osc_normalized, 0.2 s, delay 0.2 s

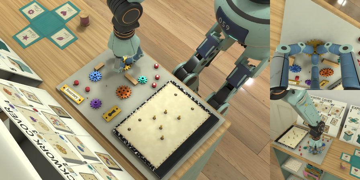R 463 -72 813, 1 -1 -100, -5 100 -1, 9, tips 0 -12 132, 10 6 132, -11 7 132. Camera 839 442 1713, -33 -39 -86, -80 60 3

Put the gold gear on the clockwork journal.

[-0.003, 0.020, 0.104, 0.000, 0.000, 0.000, 1.00, 0.000, 0.000, 0.000, 0.000, 0.000, 0.000, 0.000, 0.000, 0.000]
